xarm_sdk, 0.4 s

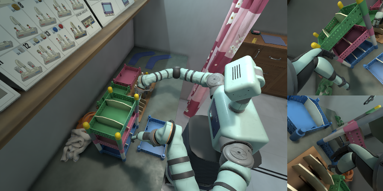R 591 -125 113, 25 4 -97, 13 99 8, 18, tips 13 24 104, 20 55 106, 6 55 105. L 469 212 304, 0 0 -100, -100 8 0, 81, tips 13 10 103, 20 -89 104, 6 -90 105. Base. Camera 444 462 935, 9 -64 -76, -98 -18 3
right.set_servo_cartesian([590.7, -125.2, 112.8, 175.5, 14.1, 171.5])
right.set_gripper_position(193)
right.move_thumb(12.8, 23.9, 104.0)
right.move_index(20.2, 55.0, 105.6)
right.move_middle(5.7, 54.6, 105.1)
left.set_servo_cartesian([469.2, 211.5, 303.6, -180.0, -0.3, -94.8])
left.set_gripper_position(850)
left.move_thumb(12.7, 10.4, 103.3)
left.move_index(19.8, -89.0, 104.3)
left.move_middle(5.5, -89.5, 105.2)
base.move(0.0, 0.0, 0.0)

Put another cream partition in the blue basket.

right.set_servo_cartesian([616.6, -135.2, 93.2, 175.6, 14.7, 171.0])
right.set_gripper_position(197)
right.move_thumb(12.8, 23.7, 104.1)
right.move_index(20.3, 54.8, 104.8)
left.set_servo_cartesian([469.0, 211.7, 303.6, -180.0, -0.3, -94.8])
left.move_thumb(12.7, 10.3, 103.3)
left.move_middle(5.6, -89.5, 105.3)
